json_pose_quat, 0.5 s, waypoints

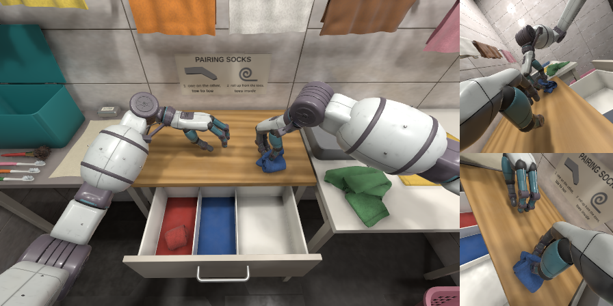R 678 -133 885, -13 -9 -99, 82 55 -16, 9, tips 22 44 152, 30 74 154, 6 73 154. L 708 47 899, 0 -50 -86, 0 86 -50, 36, tips 21 -30 153, 30 -86 154, 6 -86 154. Base. Head 0 48. Camera 208 0 1409, 67 0 -74, 0 -100 0
{"right": {"position": [0.678, -0.133, 0.885], "rotation": [0.038, -0.469, -0.880, 0.069], "gripper": 0.009, "thumb": [0.022, 0.044, 0.152], "index": [0.030, 0.074, 0.154], "middle": [0.006, 0.073, 0.154]}, "left": {"position": [0.708, 0.047, 0.899], "rotation": [0.002, -0.001, 0.966, -0.260], "gripper": 0.036, "thumb": [0.021, -0.030, 0.153], "index": [0.030, -0.086, 0.154], "middle": [0.006, -0.086, 0.154]}, "base": [0.000, 0.000, 0.000], "head": [0.000, 0.837]}

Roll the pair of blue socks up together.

{"right": {"position": [0.682, -0.131, 0.885], "rotation": [0.023, -0.469, -0.882, 0.042], "gripper": 0.024, "thumb": [0.021, 0.035, 0.153], "index": [0.030, 0.079, 0.154], "middle": [0.006, 0.080, 0.154]}, "left": {"rotation": [0.000, -0.005, 0.967, -0.255], "thumb": [0.021, -0.029, 0.153], "middle": [0.006, -0.086, 0.155]}, "head": [0.000, 0.835]}
